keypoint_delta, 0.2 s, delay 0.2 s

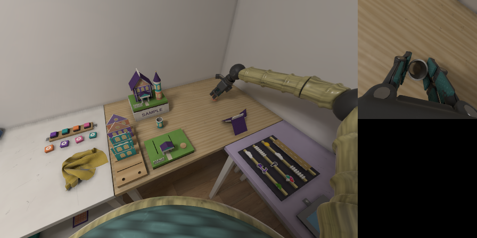R 262 557 817, -31 88 35, 75 0 66, 37. Base. Head 5 45. Camera 620, 0 70 71, 100 0 0

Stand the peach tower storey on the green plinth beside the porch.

R463449436508501508495500495 B500500500
